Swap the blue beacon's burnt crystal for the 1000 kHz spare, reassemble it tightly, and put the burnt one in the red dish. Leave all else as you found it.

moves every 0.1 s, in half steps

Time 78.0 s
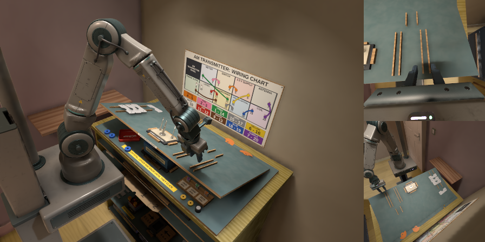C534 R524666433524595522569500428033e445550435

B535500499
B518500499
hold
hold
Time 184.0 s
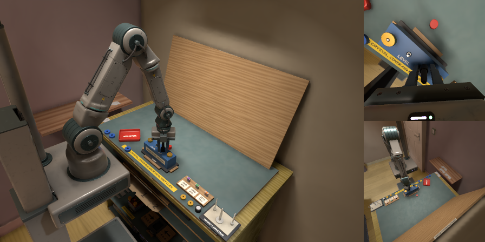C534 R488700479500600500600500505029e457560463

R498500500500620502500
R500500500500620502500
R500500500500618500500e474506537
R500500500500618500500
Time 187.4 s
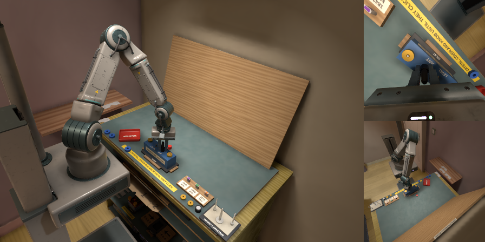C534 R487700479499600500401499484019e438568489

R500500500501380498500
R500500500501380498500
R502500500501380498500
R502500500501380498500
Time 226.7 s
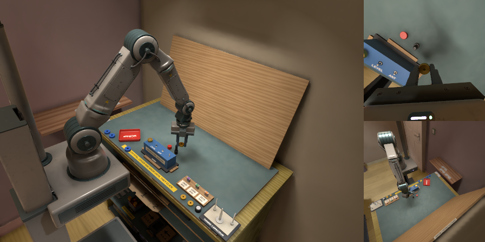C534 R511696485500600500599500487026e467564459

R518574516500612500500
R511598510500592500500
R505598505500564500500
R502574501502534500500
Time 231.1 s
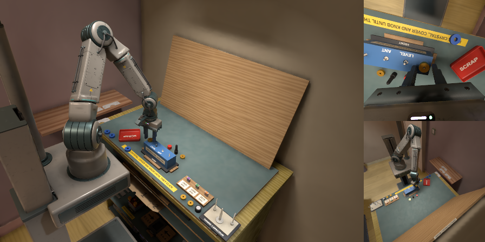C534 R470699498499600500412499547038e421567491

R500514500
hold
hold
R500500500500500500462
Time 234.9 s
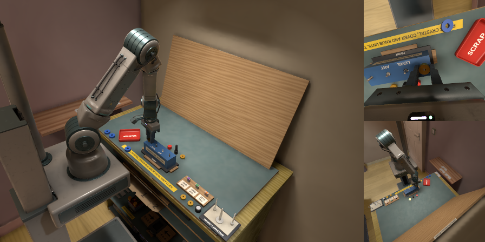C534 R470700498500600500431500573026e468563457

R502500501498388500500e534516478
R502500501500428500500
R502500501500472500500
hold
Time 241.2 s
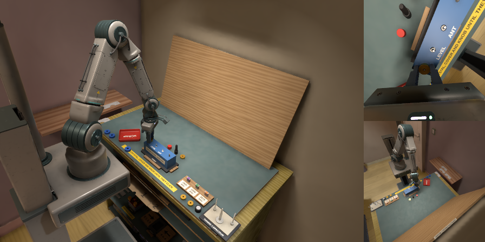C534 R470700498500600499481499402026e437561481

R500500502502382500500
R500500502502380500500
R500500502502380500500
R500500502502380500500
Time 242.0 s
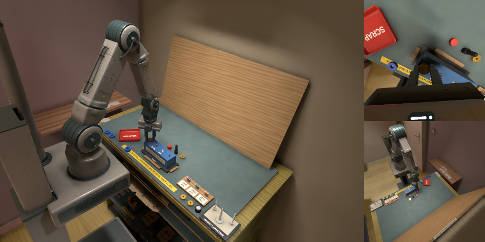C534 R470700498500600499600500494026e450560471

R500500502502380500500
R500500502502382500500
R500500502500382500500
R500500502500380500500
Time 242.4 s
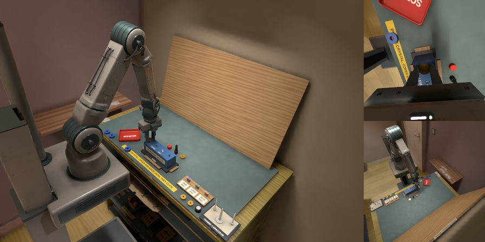C534 R470700498500600499570501571026e455560467

R500500502500380500500
R500500502500380500500
R500500502500382500500
R500500502500382500500
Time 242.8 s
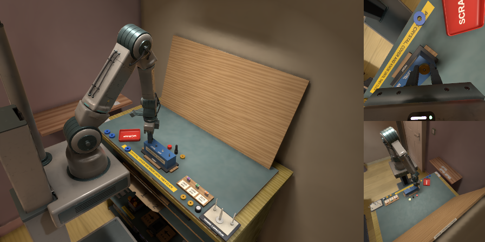C534 R470700498500600500493500600026e461561462

R502500501500380500500
R502500501500380500500
R502502501500380500500
R500502502500384500500
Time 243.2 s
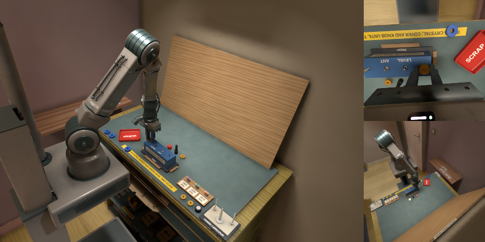C534 R470700498500600500420500560026e469564456

R500502502500420500500
R502502501500464500500
hold
hold
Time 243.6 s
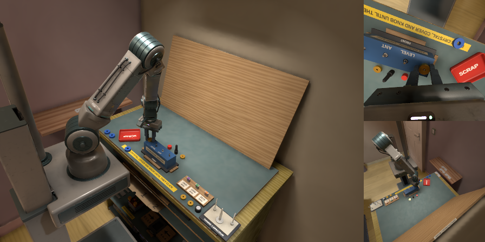C534 R470700498500600500407500537026e473565453

R500500500500500500500
hold
hold
hold
R500500500500502500510
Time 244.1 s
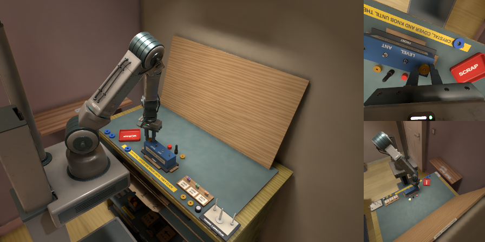C534 R470700498500600500407500536026e472565453

hold
hold
hold
hold
R500500500500532500500
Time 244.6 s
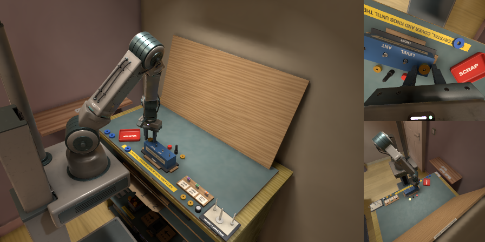C534 R470700499500600500408500538036e472565453

R500502500500578500500
R500500502500610500500
R500500502500618500500
R502498500500620500500
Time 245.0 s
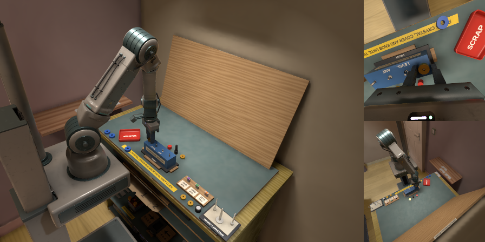C534 R470700499500600500459500591036e467563458

R500500498500620500500
R500500500500620500500
R500500500500620500500
R500498500500620500500
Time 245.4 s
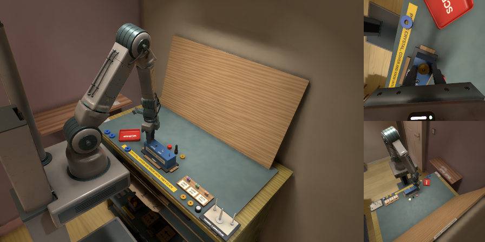C534 R470700499500600500542500591036e460561463

R498498499500618500500
R500500500500618500500
R500500500500620500500
R500500500500620502500
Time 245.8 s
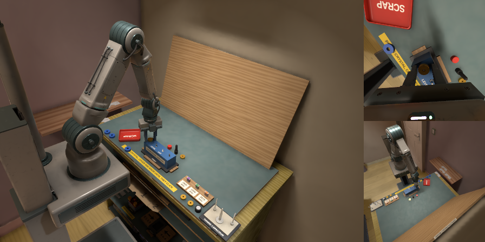C534 R470700498500600500596500528036e454560468

R498500499500618502500
R500500498500618500500
R500500500500620500500
R500500500500620500500
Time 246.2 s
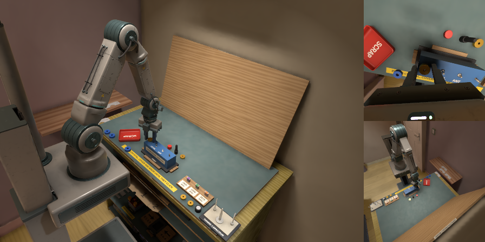C534 R470700498500600500584500446036e448559472

R500500500500618502500e467502526
R500500500500618502500
R500500500500618502500
R500500500499620502500
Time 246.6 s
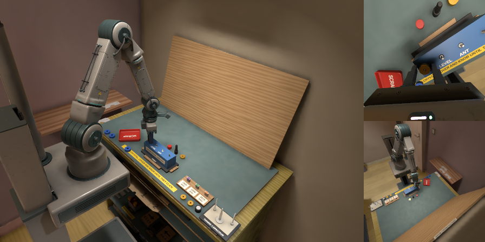C534 R470700498499600500515500401036e442560477

R500500500498620500500
R500498500500618500500
R498500499500618500500
R500500498500620502500
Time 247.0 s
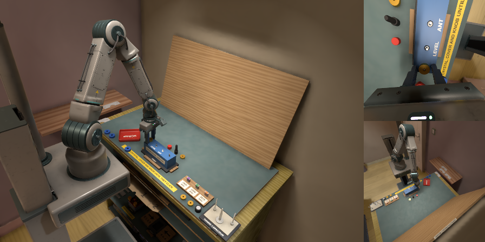C534 R470700498500600500436500423036e435561482

R500500500500620502500
R500500502500620500500
R500500500499618502500
R500500500499618502500
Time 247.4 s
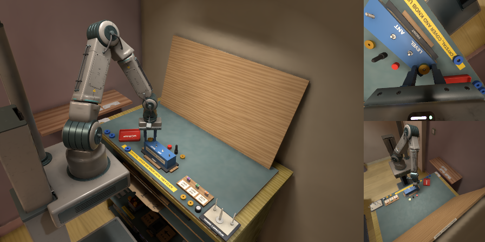C534 R470700498499600500400499498036e428564488

R502500500500618500500
R500500498500590500500
R500500498500544500500
R502500500500512500500
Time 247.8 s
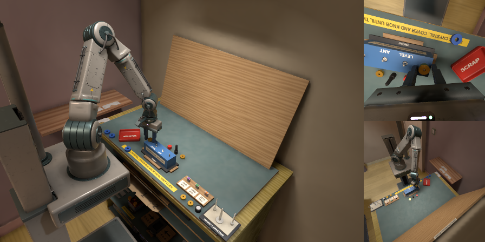C534 R470700498500600500412500548036e422567491

hold
R500500500500498500464
hold
hold
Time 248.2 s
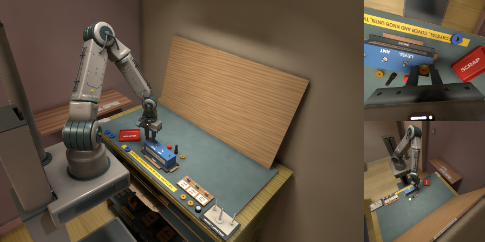C534 R470700498500600500412500547026e422567491

hold
hold
R500500500500472500500
R500500500500426500500
R500500500500392498500
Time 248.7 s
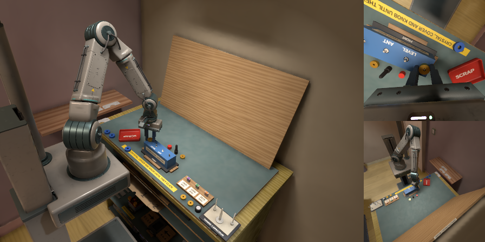C534 R470700498500600500403500526026e425566490

R500498500500380498500
R500498500501380498500
R500498500501380498500
R500498500501380498500
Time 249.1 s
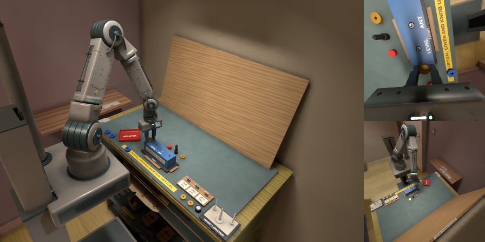C534 R470700498499600500423499436026e432562484

R500498500501380498500
R500498500501380498500
R500498500501382498500
R500498502501382498500
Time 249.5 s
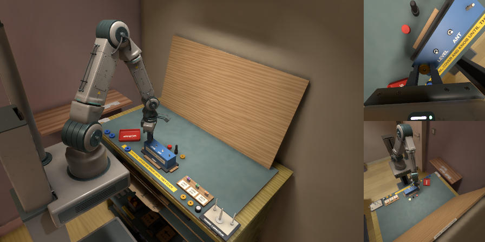C534 R470700498500600499497499400026e439560479

R500498502502380500500
R500498502502380500500
R500498502502380500500
R500498502502382500500
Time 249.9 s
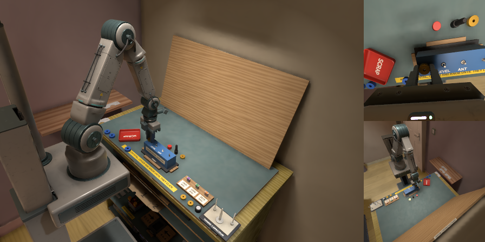C534 R470700498500600499574500433026e445560474

R500498502502382500500
R500498502502380500500
R500498502502380500500
R500498502502380500500e524500478
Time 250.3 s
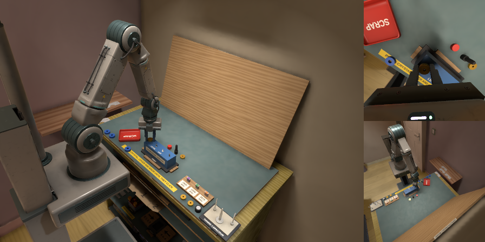C534 R470700498500600499599500511026e451559470

R500498502502382500500
R500498502500382500500
R500498502500380500500
R500498502500380500500
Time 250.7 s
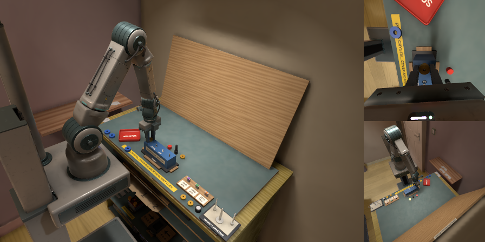C534 R470700498500600500557500582026e456560466

R500498502500382500500
R500498502500382500500
R500498502500380500500
R500498502500380500500
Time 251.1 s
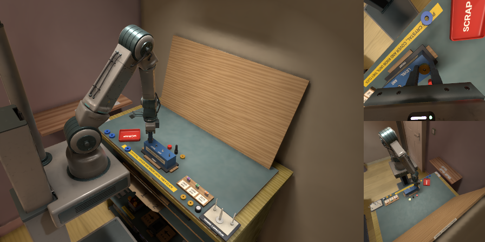C534 R470700498500600500476500597026e463561460

R500498502500380500500
R500498502500382500500
R500498502500382500500
R500494502500410500500
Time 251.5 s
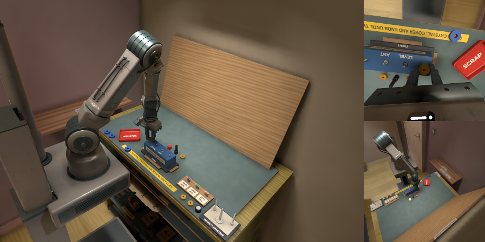C534 R470699499500600500412500547026e471564454

R500490500500456500500
R500490500500488500500
R500494500
hold
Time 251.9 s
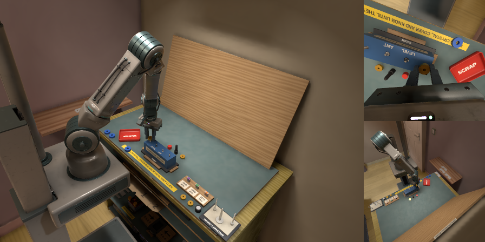C534 R470698499500600500407500537026e472564451

hold
R500490500
R500480500500502500500
R500478500500504500500
R502484500500512500500
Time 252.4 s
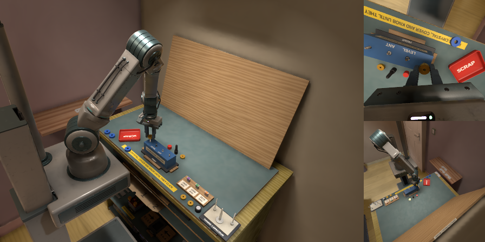C534 R470695499500600500408500538026e471563449

R508492506500544500500
R513498513500580500500
R522500522500602500500
R531498528500610500500
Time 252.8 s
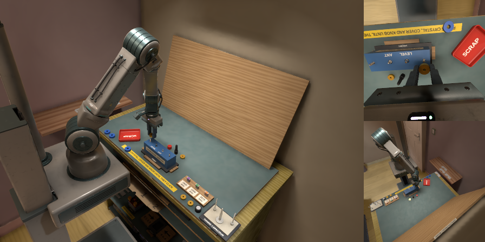C534 R473694501500600500436500577026e468562452

R539498534500614500500
R542500537500614500500
R542504537500614500500
R539512536500614500500
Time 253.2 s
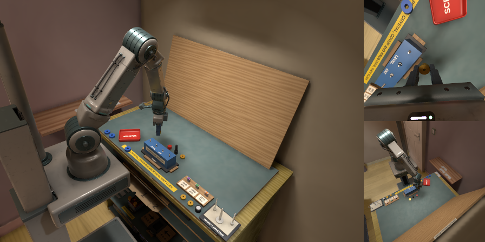C534 R481694508499600500512500599026e466563459

R534542531500616500500e495530567
R527576527500610500500
R519598518500590498500
R512596509500562498500
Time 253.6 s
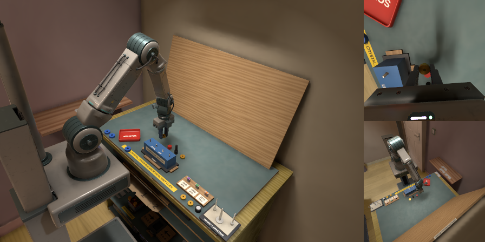C534 R487708514499600499576501564026e467572474

R505570503501532498500
R500540500502512500500
R500516498
hold
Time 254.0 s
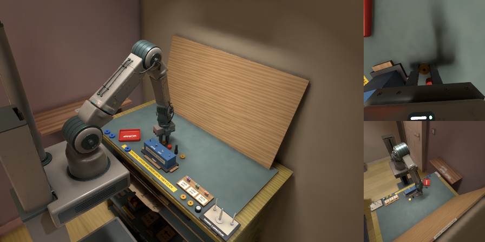C534 R487718514500600500585500552026e469579481

R500502500
hold
R500500500
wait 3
R500500500500500500511
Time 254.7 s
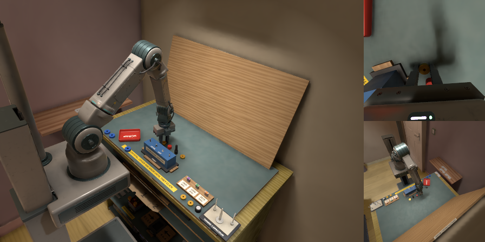C534 R487718514500600500585500552026e469579481

hold
hold
hold
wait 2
R500472500
